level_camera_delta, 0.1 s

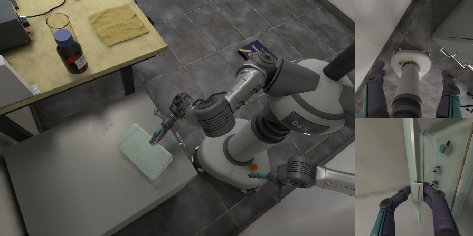R -5 674 233, -61 28 -74, 18 96 21, 3, tips 0 -8 96, 8 6 97, -8 6 97. L 361 657 102, 0 100 0, -91 0 41, 83, tips 0 50 96, 8 -49 97, -8 -49 97. Camera 1363, 10 90 43, 99 -12 0

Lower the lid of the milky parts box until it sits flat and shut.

R500502500503500498497t500504499i500498500m500496500 L500500500
